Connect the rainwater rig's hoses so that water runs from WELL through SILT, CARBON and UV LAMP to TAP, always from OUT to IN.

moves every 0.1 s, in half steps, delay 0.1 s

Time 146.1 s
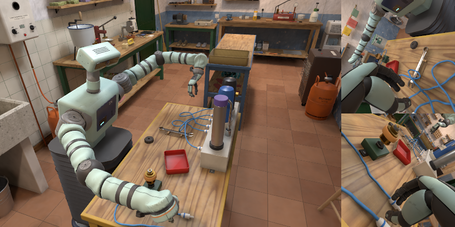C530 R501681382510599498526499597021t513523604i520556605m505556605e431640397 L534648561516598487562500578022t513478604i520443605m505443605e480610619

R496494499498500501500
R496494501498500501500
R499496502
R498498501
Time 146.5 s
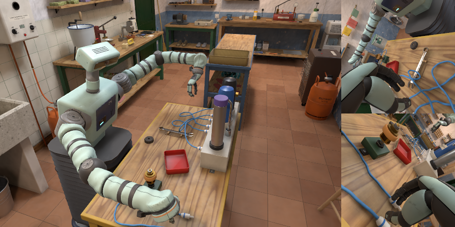C530 R501681382510599497526500597021t513522604i520556605m505557605e432640397 L533648561516598487562500578022t513478604i520443605m505443605e480610619

R496510499
R493526498499500498500
R491544496499502496500e499540502
R493558496
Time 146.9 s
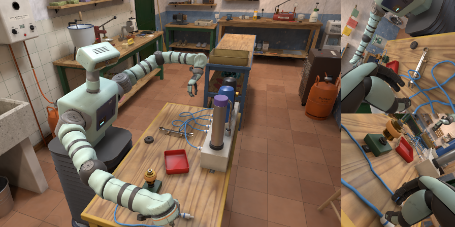C530 R501685381511599497526500597021t513522604i520556605m505557605e432641397 L533648561516598487562500578022t513478604i520443605m505443605e480610619

R493552498
R496532501
R497512503
hold
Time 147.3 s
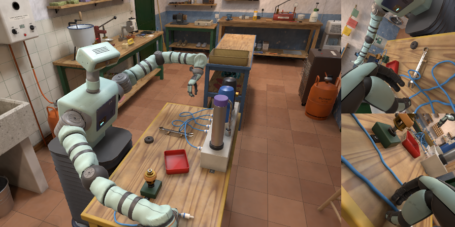C530 R500695380511599497526500596021t513522604i519556605m505557605e432649398 L533648561516598487562500578022t513478604i520443605m505443605e480610619

Rt500503500i501496500m500497500
R496500501t500504500i501495500m500496500
Rm500496500
Rt500504500i500494500m500496500
